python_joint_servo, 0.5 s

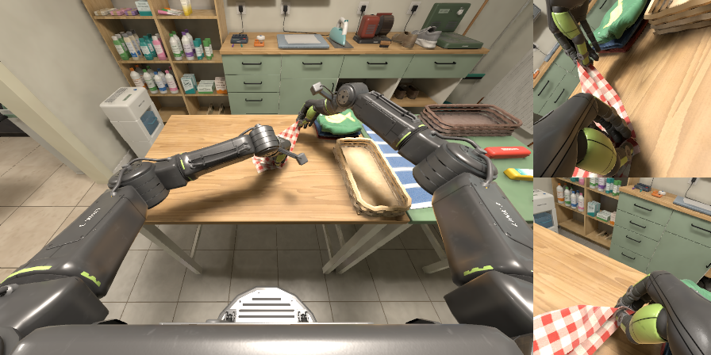R joints 79 28 -73 56 84 -48 23, 700 -133 80, 1 42 -91, 99 14 7, 0, tips 15 53 120, 21 59 126, 4 55 125, -12 51 122, -27 52 109. L joints 70 14 -76 88 37 -69 44, 562 -51 15, 13 4 -99, -87 48 -10, 7, tips 15 -39 122, 21 -60 125, 4 -62 125, -13 -56 122, -28 -59 110. Torso joints 316. Base. Head 0 50. Camera 100 -1 480, 64 0 -77, 0 -100 0
right.servo_j([1.387, 0.495, -1.276, 0.986, 1.469, -0.837, 0.396])
right.gripper.move(0.000)
right.move_thumb(0.015, 0.053, 0.120)
right.move_index(0.021, 0.059, 0.126)
right.move_middle(0.004, 0.055, 0.125)
right.move_ring(-0.012, 0.051, 0.122)
right.move_little(-0.027, 0.052, 0.109)
left.servo_j([1.214, 0.238, -1.331, 1.534, 0.641, -1.205, 0.770])
left.gripper.move(0.007)
left.move_thumb(0.015, -0.039, 0.122)
left.move_index(0.021, -0.060, 0.125)
left.move_middle(0.004, -0.062, 0.125)
left.move_ring(-0.013, -0.056, 0.122)
left.move_little(-0.028, -0.059, 0.110)
torso.move(0.316)
base.move(0.000, 0.000, 0.000)
head.move(-0.001, 0.872)

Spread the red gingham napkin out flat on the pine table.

right.servo_j([1.387, 0.492, -1.276, 0.981, 1.470, -0.838, 0.393])
right.move_thumb(0.019, 0.072, 0.108)
right.move_index(0.020, 0.038, 0.117)
right.move_middle(0.005, 0.048, 0.121)
right.move_ring(-0.012, 0.050, 0.122)
left.servo_j([1.213, 0.231, -1.332, 1.514, 0.643, -1.196, 0.762])
left.gripper.move(0.005)
left.move_thumb(0.015, -0.037, 0.125)
left.move_index(0.021, -0.057, 0.125)
left.move_middle(0.004, -0.056, 0.125)
left.move_ring(-0.013, -0.053, 0.122)
left.move_little(-0.028, -0.056, 0.110)
